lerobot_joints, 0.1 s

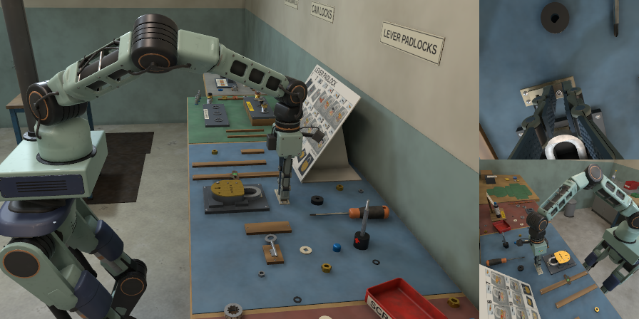R joints 39 59 54 82 -50 64 -157, 607 -77 32, 1 0 -100, 0 -100 0, 13. Torso joints 363. Base. Camera 362 -1042 590, 11 90 -43, 99 -12 1
{"j1.pos": 39.2, "j2.pos": 59.3, "j3.pos": 53.7, "j4.pos": 82.0, "j5.pos": -50.5, "j6.pos": 63.9, "j7.pos": -156.7, "grip.pos": 9, "t1.pos": 362.9, "forward.pos": 0.0, "left.pos": 0.0, "turn_left.pos": 0.0}

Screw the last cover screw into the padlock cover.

{"j1.pos": 39.2, "j2.pos": 59.3, "j3.pos": 53.8, "j4.pos": 82.1, "j5.pos": -50.5, "j6.pos": 63.9, "j7.pos": -156.7, "grip.pos": 5, "t1.pos": 362.9, "forward.pos": 0.0, "left.pos": -0.2, "turn_left.pos": 0.0}
